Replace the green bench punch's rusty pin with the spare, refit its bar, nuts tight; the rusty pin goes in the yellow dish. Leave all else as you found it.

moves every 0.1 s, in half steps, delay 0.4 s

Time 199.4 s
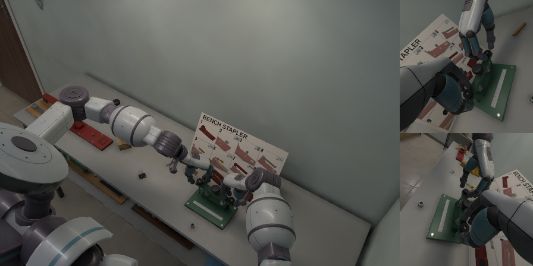C546 R535790435500600501432499574033t521531653i534584655m509585654e542729305 L501791458500600499405500470033t521469654i534416655m509416654e373730508

R500502502496392499500 L502500498504392503500e608464444
R500500500496410499500 L502500498504408503500e596428448
R498500500496430497500 L502496500504430503500e572412457
R498502500496460497500 L500498500504460503500e542442473
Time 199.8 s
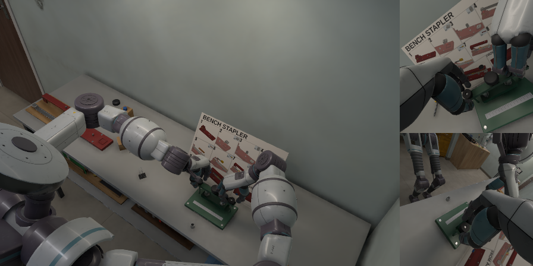C546 R535791435499600502400499509033t521531653i534584655m509585654e545732325 L501792458501600499450500413033t521469654i534416655m509416654e389734501

R500498502
hold
hold
hold
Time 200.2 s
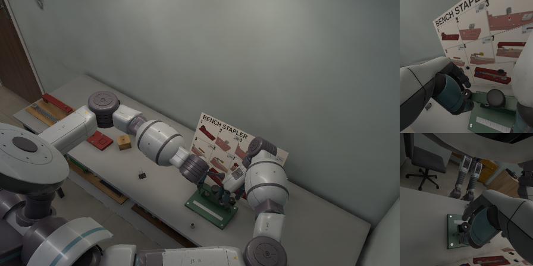C546 R535791435499600501412499453033t521531653i534584655m509585654e544732343 L501792458500600500506500400033t521469654i534416655m509416654e406724492

Rt500503500i500496500m500497500 L502500498t500495499i500503500m500503500e500488498
R500502498t500505500i500495500m500495500 L502498498500502500500t500493499i500505500m500505500e500476498
Ri500494500m500495500 Lt500494500i500505500e500470498
R498504498500502500500t500504500i500494500m500495500 L498502500500502500500t500496500i500505500m500505500e502478498
